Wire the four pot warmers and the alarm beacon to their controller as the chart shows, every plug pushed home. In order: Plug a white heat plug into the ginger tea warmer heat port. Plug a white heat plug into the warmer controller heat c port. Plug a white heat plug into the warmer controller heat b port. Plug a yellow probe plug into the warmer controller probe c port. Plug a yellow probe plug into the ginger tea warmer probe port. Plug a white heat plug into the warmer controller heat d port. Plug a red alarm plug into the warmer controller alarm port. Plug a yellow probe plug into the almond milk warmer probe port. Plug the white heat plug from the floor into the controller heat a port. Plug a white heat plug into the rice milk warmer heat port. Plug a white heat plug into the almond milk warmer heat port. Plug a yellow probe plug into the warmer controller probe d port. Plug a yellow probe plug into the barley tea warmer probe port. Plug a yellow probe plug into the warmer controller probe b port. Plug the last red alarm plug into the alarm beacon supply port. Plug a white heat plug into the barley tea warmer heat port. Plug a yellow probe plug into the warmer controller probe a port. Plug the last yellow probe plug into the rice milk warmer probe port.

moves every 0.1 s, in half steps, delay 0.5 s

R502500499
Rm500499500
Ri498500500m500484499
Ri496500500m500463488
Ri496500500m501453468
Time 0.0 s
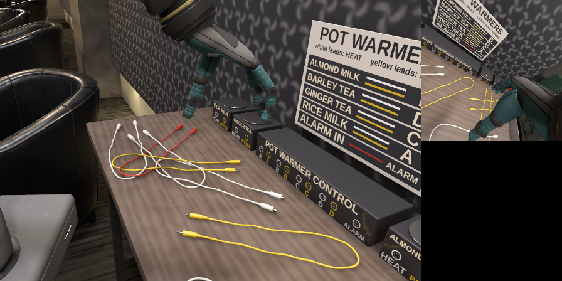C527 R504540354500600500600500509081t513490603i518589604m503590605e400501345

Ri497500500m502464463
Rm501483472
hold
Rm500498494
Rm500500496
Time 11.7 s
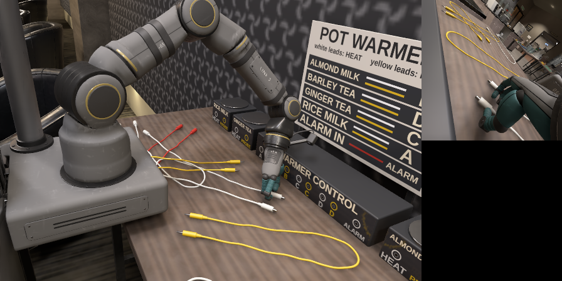C527 R540620419509599495451500413014t514521590i514558591m505537562e489521436

R500500500t500500501
Ri499500501
hold
Rt500499501
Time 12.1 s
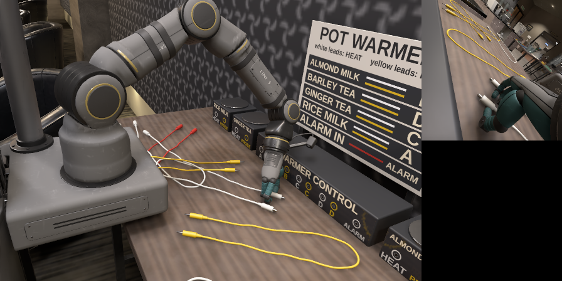C527 R540622419509599495451500413014t514521590i514558591m505537562e489522436

R501500498
Ri499501501
R502500501
R501498503500502500500
R503498504500504500500t501505500i501495500
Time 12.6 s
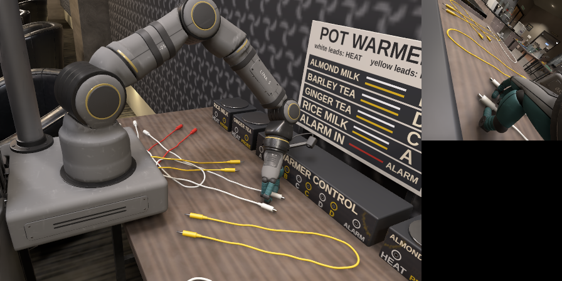C527 R540621419509599495451500413014t514521590i514558591m505537562e489522436

hold
Ri501494500
Ri500495500
Ri500495500
Rt500501500i501495500
Rt500502500i501495500
Rt500501500i500499500
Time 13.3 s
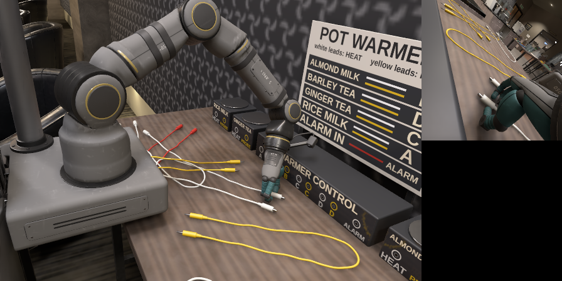C527 R540621420509599495450500414008t515524591i515554592m505537562e490523436

Rt500501499i500498498
Rt500503498i500496497m500500498
Rt500505497i501494496m500500497
Ri501495497
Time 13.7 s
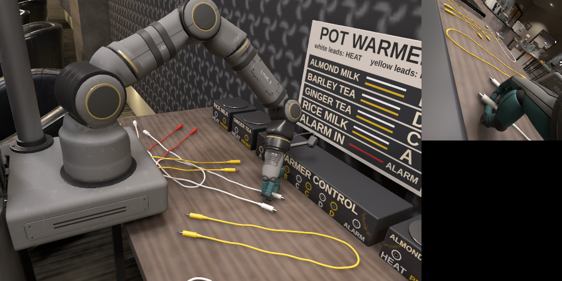C527 R540621420509599495450500414004t515526591i516548592m505537562e490523436

Rt501506498i501494498m500500497
hold
Rt501506498m500500497
hold
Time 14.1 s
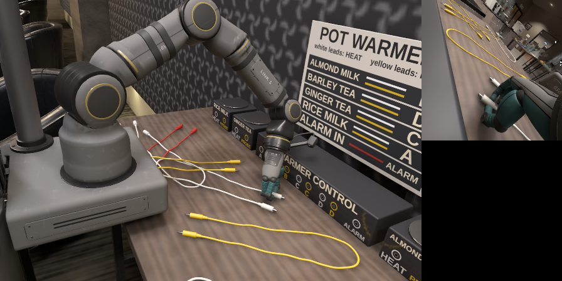C527 R540621420509599495450500414003t515527590i515547591m506537561e490523436

hold
R501492498t501508496i501493496m500500498
R500480500t502513494i503488493
R499460502500498500500t502517491i503486490m500500498
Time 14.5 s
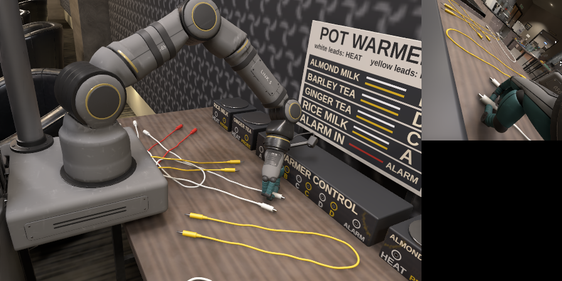C527 R540621420509599495450500414002t515527590i516547592m506537558e490523436

R493440510500494500500i503486490m500501498
R478428536500476500500t502517491i503485490
R463428566500456500500
R446442594500446500500
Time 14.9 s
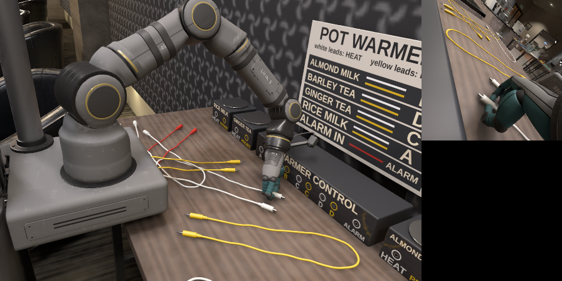C527 R540619420509599495450500414001t515527590i516546591m506537555e489522436

R438460610500446500500
R434476619499448502500
R431486624499450502500
R430494626499454502500
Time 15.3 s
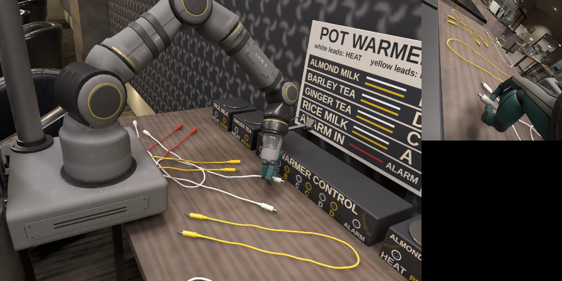C527 R536606428510599497467500406001t515528590i516546592m506538553e481512436

R429500625500458500500
R429506625500458500500
R430514626500458500500
R433524621502460501500
